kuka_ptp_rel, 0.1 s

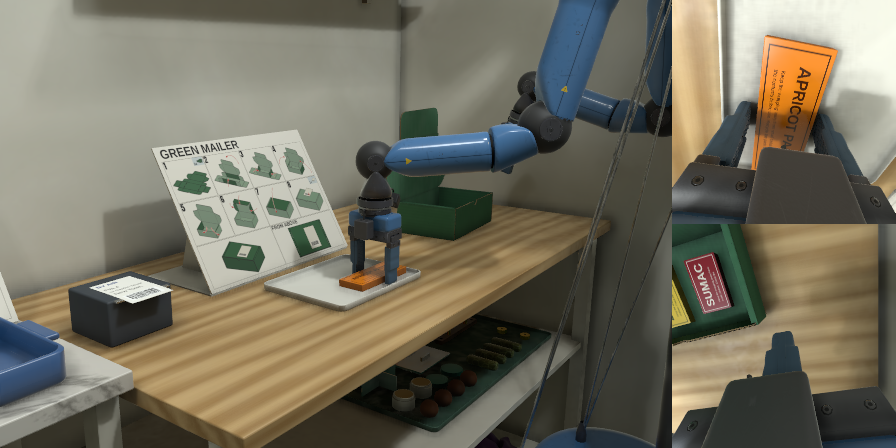R joints -3 -11 119 -1 -93 3, 416 -200 962, 26 0 -97, 0 -100 0, 0. L joints 35 7 78 0 -85 53, 401 443 837, 0 0 -100, 100 -3 0, 69. Torso joints 816. Base. Camera -331 1520 1255, 59 -77 -24, -79 -61 0

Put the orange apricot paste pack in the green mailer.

L: PTP_REL {A1 0.02, A2 0.10, A3 -0.06, A4 0.01, A5 -0.09, A6 0.48}
L: GRIP(44.1)
